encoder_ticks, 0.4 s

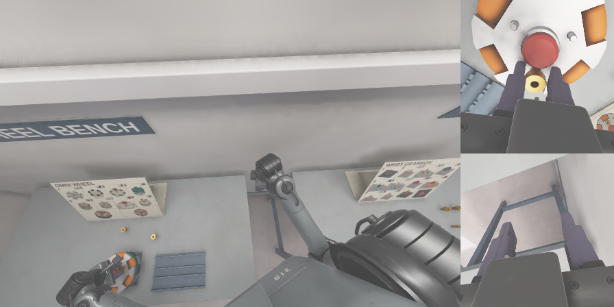R joints -19 1 -4 133 0 -114 -52, 300 -229 1116, 0 0 -100, 83 -56 0, 56. L joints -3 -4 48 95 -16 -91 62, 300 497 963, 0 0 -100, 100 7 0, 28. Torso joints 697. Base. Camera 212 -30 1807, 36 -21 -91, -50 -87 0
1831,2063,2007,3558,2047,752,1454,56,2012,2004,2589,3135,1871,1017,2749,28,697,0,0,2048

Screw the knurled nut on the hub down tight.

1831,2063,2007,3558,2047,752,1455,56,1990,1986,2559,3163,1882,1020,2766,28,697,0,0,2048
